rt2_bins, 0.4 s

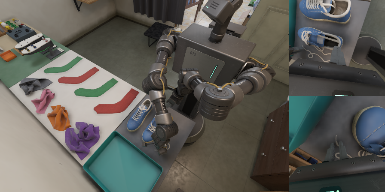R 578 54 34, 0 0 -100, -51 -86 0, 14. L 347 -51 140, 27 -24 -93, -96 -8 -26, 0. Base. Camera 767 147 920, -41 -39 -83, -65 76 -4

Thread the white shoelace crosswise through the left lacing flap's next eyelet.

0 129 128 114 128 128 123 222 128 128 128 128 128 128 254 128 128 128
